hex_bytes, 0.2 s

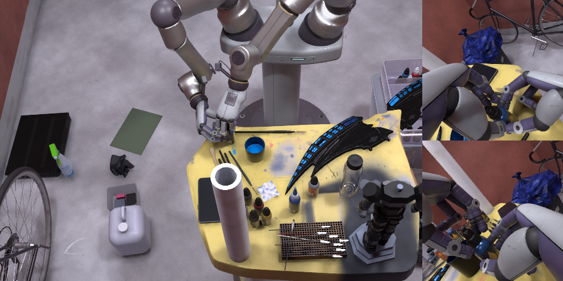R -99 1374 967, 84 25 -47, -48 -5 -88, 23, tips 16 31 137, 24 71 139, 6 70 138, -11 28 71. L -93 1330 966, 0 100 0, 45 0 89, 32, tips 17 -27 137, 25 -76 137, 6 -76 138, -11 -31 88. Camera 1423, -9 82 56, 99 11 0

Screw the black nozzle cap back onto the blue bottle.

800800800800800800EB58008008008008008008008008008008008007FB7E68028187F331CB32800800800800800800800800800800800800
